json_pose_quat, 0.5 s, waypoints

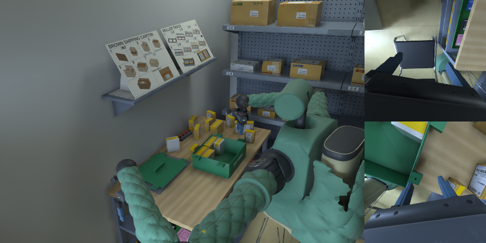R 585 -360 165, 6 1 -100, 75 -66 4, 62. L 473 605 223, 0 0 -100, 0 -100 0, 110. Base. Camera -370 1120 1103, 64 -63 -44, -72 -69 -5
{"right": {"position": [0.585, -0.360, 0.165], "rotation": [0.007, 0.909, 0.415, 0.032], "gripper": 0.062}, "left": {"position": [0.473, 0.605, 0.223], "rotation": [0.001, 1.000, 0.000, -0.001], "gripper": 0.110}, "base": [0.000, 0.000, 0.000]}

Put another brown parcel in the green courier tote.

{"right": {"position": [0.569, -0.469, 0.163], "rotation": [0.002, 0.971, 0.237, 0.012], "gripper": 0.068}, "left": {"rotation": [0.000, 1.000, 0.000, -0.001]}}
